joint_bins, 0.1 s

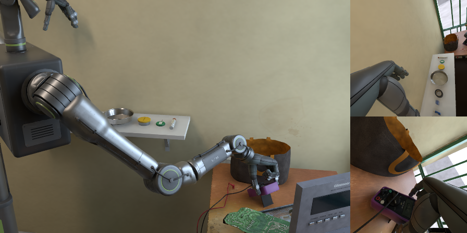R joints 35 22 66 -4 -60 2, 808 -476 82, 6 -41 -91, 99 -5 9, 57, tips 18 4 148, 18 107 149, 7 52 88, -11 48 78, -25 46 70. L joints 48 129 134 123 -74 48, 338 367 661, 0 0 -100, -100 0 0, 114, tips 18 13 147, 25 -124 148, 5 -124 149, -15 -125 145, -33 -123 122. Torso joints 793. Camera -230 -1247 889, 55 74 -38, 80 -60 0

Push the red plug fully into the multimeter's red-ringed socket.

128 128 128 128 128 128 126 128 128 128 128 128 128 128 127 129 128 128 128 128 128 128 128 128 128 128 128 128 255 128 128 128 128 128 128 128 128 128 128 128 128 128 128 128 128
